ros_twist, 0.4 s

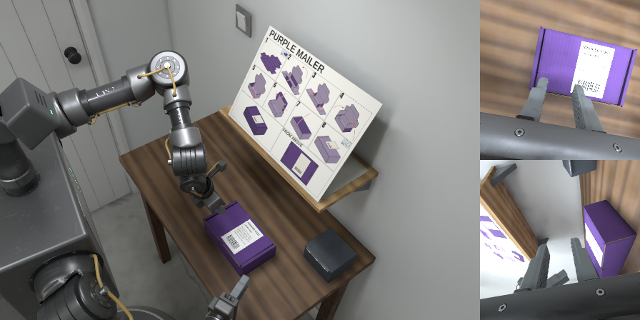R 430 -209 150, 85 51 -8, -9 -1 -100, 30. L 476 39 175, 34 4 -94, 10 -99 0, 34. Base. Camera 181 -644 1212, 32 59 -74, 88 -48 0

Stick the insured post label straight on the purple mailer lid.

finished: true
